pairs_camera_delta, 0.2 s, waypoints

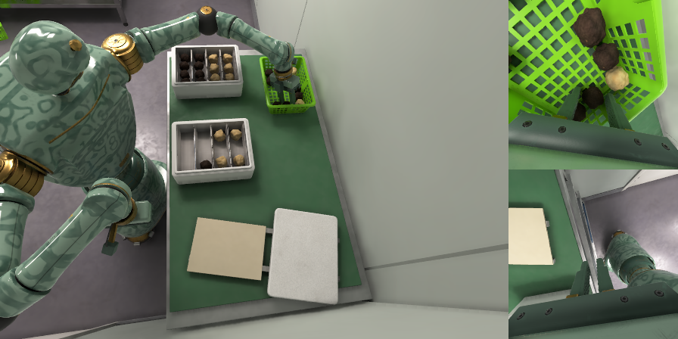R -315 148 742, -8 41 91, -99 8 -13, 14. L 134 -275 1105, 19 62 76, 71 44 -55, 45. Base. Camera 921, 9 -41 -91

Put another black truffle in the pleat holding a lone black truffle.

R: position x=+0 y=+0 z=+0 | L: position x=+1 y=+0 z=+0 rotation rx=+0.0 ry=+0.1 rz=-0.1 | base forward=+0 left=+0 turn_left=+0.0
